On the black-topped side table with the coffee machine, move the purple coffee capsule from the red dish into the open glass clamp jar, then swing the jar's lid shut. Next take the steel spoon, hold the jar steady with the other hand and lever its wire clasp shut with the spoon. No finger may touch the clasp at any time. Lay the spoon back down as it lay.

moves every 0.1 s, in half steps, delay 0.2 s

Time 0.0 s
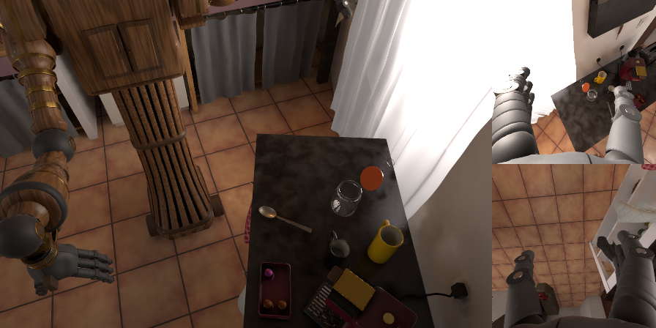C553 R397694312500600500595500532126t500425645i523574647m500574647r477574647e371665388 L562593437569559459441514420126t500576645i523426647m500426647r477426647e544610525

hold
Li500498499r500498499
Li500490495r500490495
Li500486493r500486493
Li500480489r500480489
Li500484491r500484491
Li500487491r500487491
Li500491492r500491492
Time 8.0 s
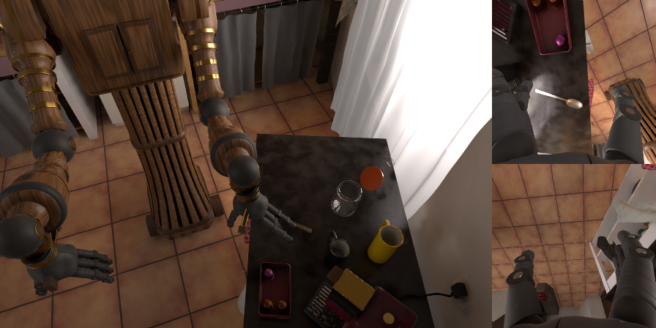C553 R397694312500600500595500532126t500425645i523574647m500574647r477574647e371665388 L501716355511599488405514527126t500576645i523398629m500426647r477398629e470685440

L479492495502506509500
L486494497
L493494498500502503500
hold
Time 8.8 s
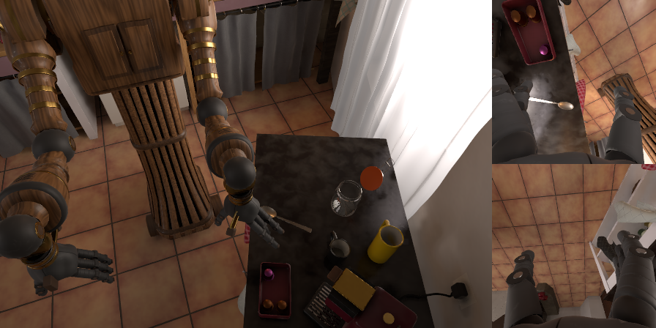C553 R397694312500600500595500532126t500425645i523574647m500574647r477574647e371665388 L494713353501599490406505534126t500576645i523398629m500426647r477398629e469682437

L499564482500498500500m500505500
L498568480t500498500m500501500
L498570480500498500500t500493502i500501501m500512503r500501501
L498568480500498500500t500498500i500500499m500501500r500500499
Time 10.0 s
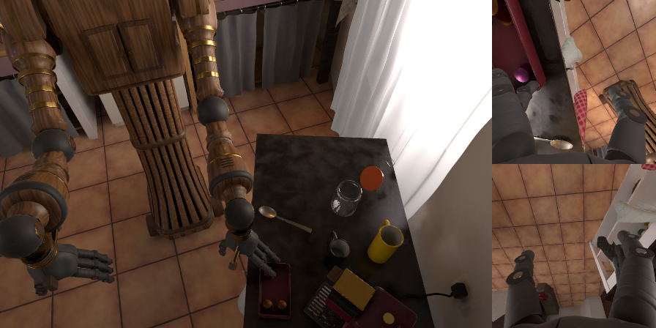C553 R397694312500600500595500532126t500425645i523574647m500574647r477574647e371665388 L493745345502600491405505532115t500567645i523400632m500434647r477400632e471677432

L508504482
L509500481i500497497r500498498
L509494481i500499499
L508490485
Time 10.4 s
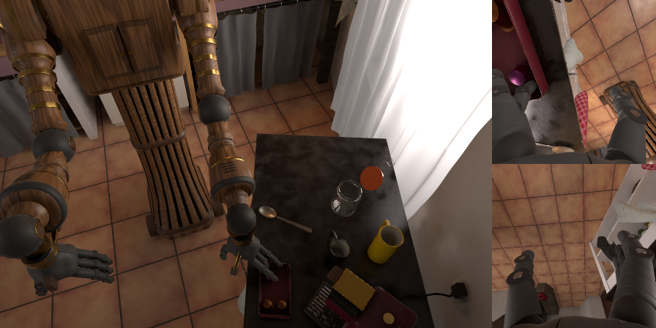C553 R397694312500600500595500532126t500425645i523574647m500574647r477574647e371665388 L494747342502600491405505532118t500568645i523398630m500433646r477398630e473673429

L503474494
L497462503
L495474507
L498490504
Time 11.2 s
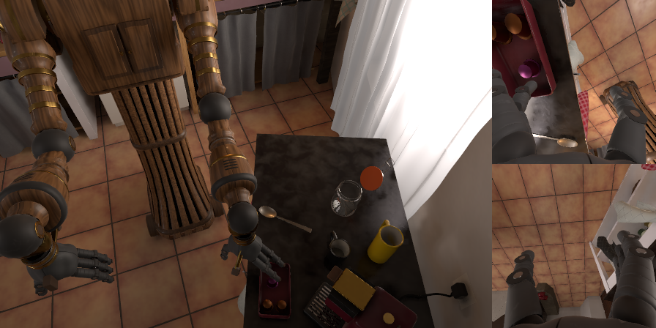C553 R397694312500600500595500532126t500425645i523574647m500574647r477574647e371665388 L496741339502600490405505532118t500569645i523397629m500433646r477398629e473670427

L519486491483452496500m500512500
L520486490483452496500t500491500m500512500
L520488490483450496500t500494500m500512500
L522490488483450496500t500496499m500512500
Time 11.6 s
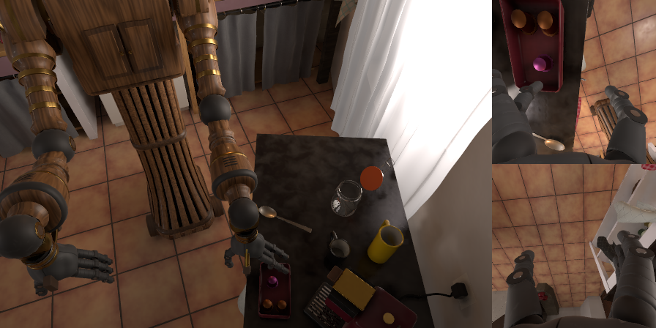C553 R397694312500600500595500532126t500425645i523574647m500574647r477574647e371665388 L499738337508598482400508502098t500559645i523397629m500444646r477398629e473674430

L519492488485450498500t500495499m500512500
L520492487483450496500t500493499m500512500
L520492487483450496500t500491500m500512500
L519494488483450496500t500490500m500512500
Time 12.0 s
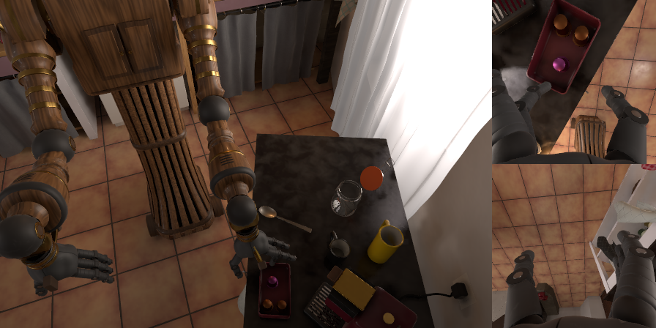C553 R397694312500600500595500532126t500425645i523574647m500574647r477574647e371665388 L504736334519595475408508463079t500554645i523397629m500457646r477398629e472676432

L520496487483450496500t500490500m500512500
L519498488483452496500t500491500m500505500
L518498487483454496500t500491500m500505500
L515498489486460497500t500488500m500503500
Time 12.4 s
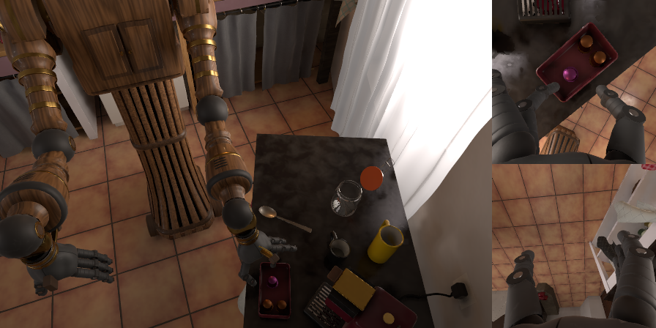C553 R397694312500600500595500532126t500425645i523574647m500574647r477574647e371665388 L509735331531591473429503430056t500544645i523397629m500471647r477398629e471675430

L509496495493476498500t500488500
Lt500495500m500501500
Lt500493498i500503502m500513496r500502502
Lt500497500i500501500m500501500r500499500
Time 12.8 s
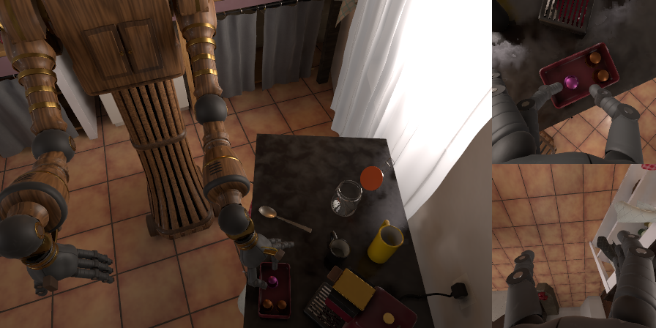C553 R397695312500600500595500532126t500425645i523574647m500574647r477574647e371665388 L512735329540588474448498415041t500533645i523397629m500474647r477398629e470671427

L500502500t500493499i500501501m500508498r500501501
L507520499501504501500t500498501i500498499m500494502r500499499
L511536498500508503500
L510536499500508503500t500500501
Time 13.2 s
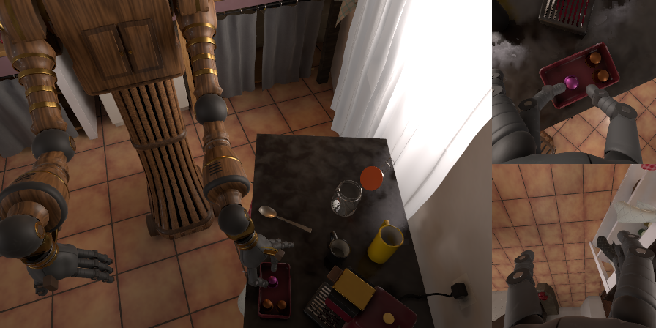C553 R397694312500600500595500532126t500425645i523574647m500574647r477574647e371665388 L512735329539588474448498415032t500529644i523399630m500479645r477398630e470671427

L506528500
L503524500500502500500
L500520500
L499512501
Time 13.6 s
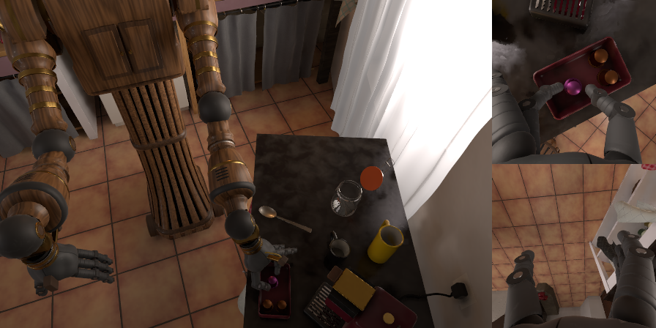C553 R397694312500600500595500532126t500425645i523574647m500574647r477574647e371665388 L514744329537589473444498417035t500527645i523397629m500475647r477399631e473667425

hold
hold
hold
L500498500
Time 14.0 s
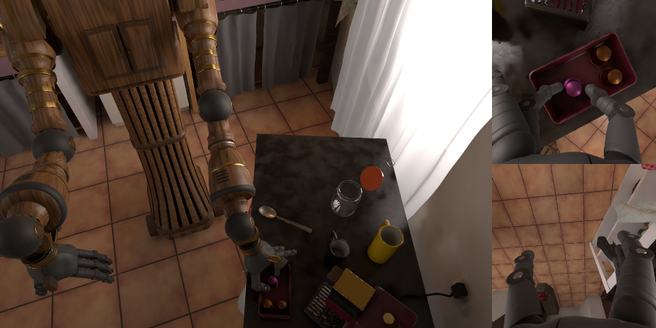C553 R397695312500600500595500532126t500425645i523574647m500574647r477574647e371665388 L514746329537589473443498418035t500527645i523397629m500475647r477399631e474664423

hold
Lt500494500m500505500
hold
Lm500505500
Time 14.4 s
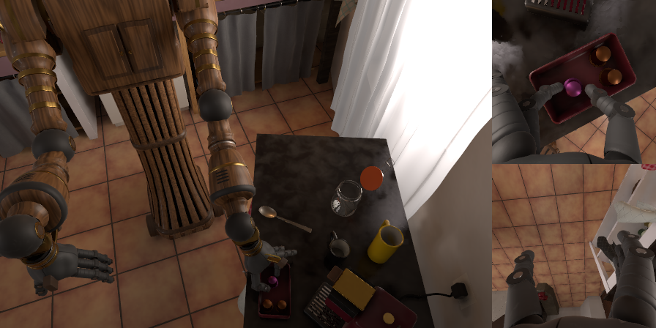C553 R397694312500600500595500532126t500425645i523574647m500574647r477574647e371665388 L514746329537589473443498418035t500527645i523397629m500475647r477399631e474663423

Lt500494500m500505500
Lt500494500m500505500
Lt500499500m500502500
Lt500493497i500501501m500511496r500500499
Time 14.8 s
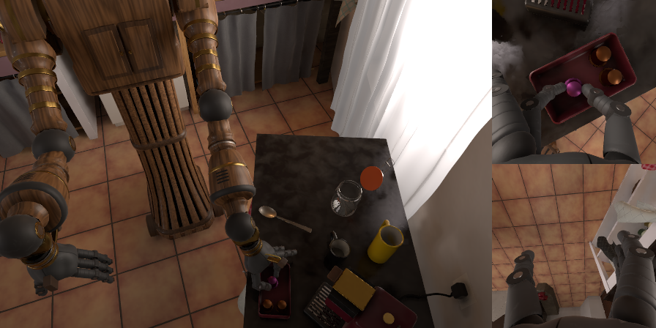C553 R397694312500600500595500532126t500425645i523574647m500574647r477574647e371665388 L514746329537589473443498418023t500521645i523397629m500480647r477399631e474663423

Lt500487494i500504504m500522490r500503502
Lt500481491i500507506m500529485r500506505
Li500508506m500528487r500506505
Lt500481492i500507505r500505503
Lt500482493i500506505r500504503
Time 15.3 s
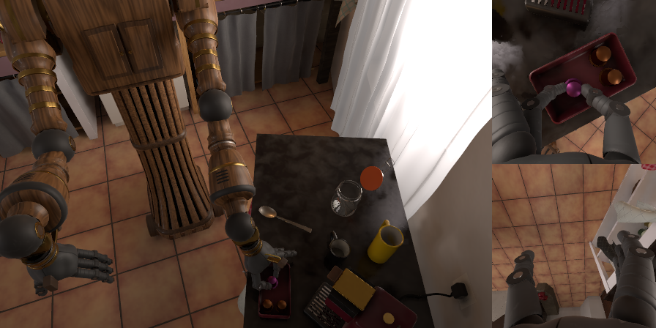C553 R397694312500600500595500532126t500425645i523574647m500574647r477574647e371665388 L514746329537589473443498418020t500519645i523400632m500482646r477404635e474663423

Li500507504m500528487
Li500507504r500505503
Li500507504r500502501
L500488500i500507504
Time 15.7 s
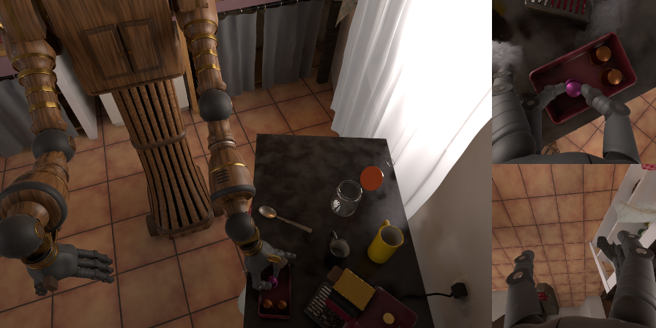C553 R397694312500600500595500532126t500425645i523574647m500574647r477574647e371665388 L514746329537589473443498418019t500519644i523407637m500482646r477409639e474663423

L500466500i500507504r500502501
L501450504i500506503r500504502
L507444510
L519444521500498500500i500503501r500504502
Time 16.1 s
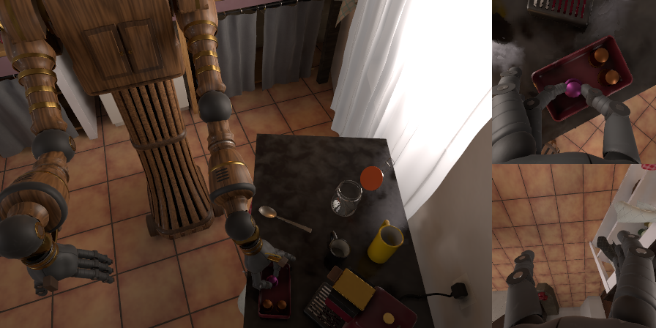C553 R397695312500600500595500532126t500425645i523574647m500574647r477574647e371665388 L514744329537589473443498418019t500519644i523416642m500482646r477412640e473667425

L537444534501494499500r500504502
L546446544501494499500
L550446549501494499500r500504502
L554448553501494499500
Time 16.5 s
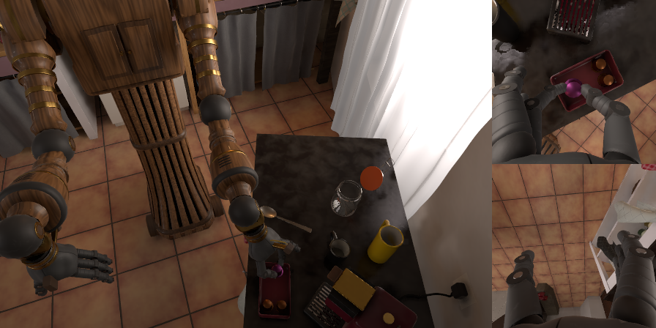C553 R397694312500600500595500532126t500425645i523574647m500574647r477574647e371665388 L517732332537589473444498417019t500519644i523421645m500482646r477416643e473675431

L554452553500494497500
L556458558501492499500
L558462558501492499500
L561468558501494499500
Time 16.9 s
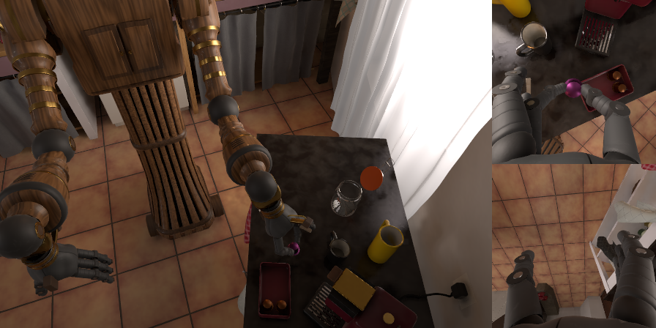C553 R397694312500600500595500532126t500425645i523574647m500574647r477574647e371665388 L530719345540588475449499414019t500519644i523422645m500482646r477420645e479682439

L561474561501492499500
L562476562500492497500
L562478562500492497500
L562482562501492499500
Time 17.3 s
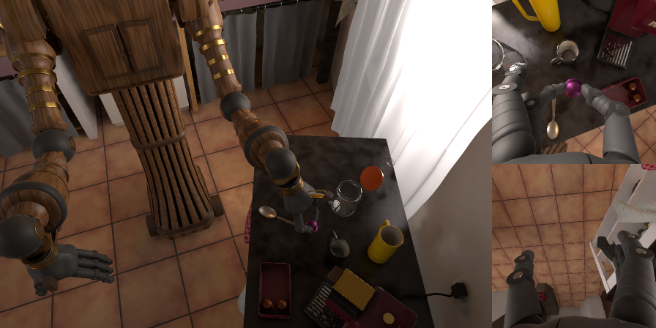C553 R397694312500600500595500532126t500425645i523574647m500574647r477574647e371665388 L542712357542588478453500412019t500519644i523422645m500482646r477421645e488685447

L562488562501492499500
L564494561501492499500
L564504564501492499500
L562510562501492499500
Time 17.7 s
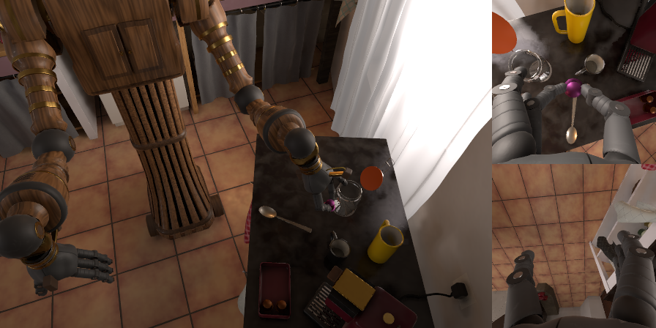C553 R397694312500600500595500532126t500425645i523574647m500574647r477574647e371665388 L557707373545587481459501409019t500519644i523422645m500482646r477421645e500686458

L562516562501494499500
L556518555500494497500
L543516544500494497500
L527510529
